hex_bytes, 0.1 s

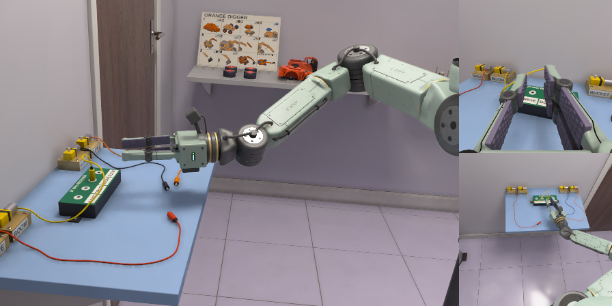R -177 354 864, -98 5 -18, -18 0 98, 24. Camera 459, 2 37 93, 100 -6 0

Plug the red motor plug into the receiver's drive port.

8487A97AA9137AA7B8CD0
